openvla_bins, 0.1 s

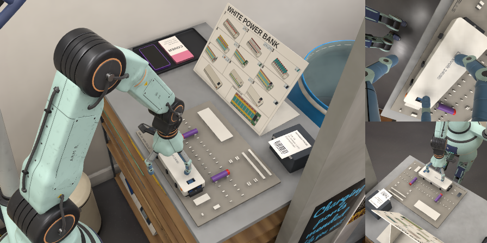R -43 129 1230, 0 67 75, 86 -38 33, 110, tips 0 -62 147, 55 31 147, -54 31 147. Base. Camera 1062, 0 -67 -74

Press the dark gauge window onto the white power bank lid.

127 124 129 128 124 123 163 128 128 128 126 127 128 130 127 128 128 128 128
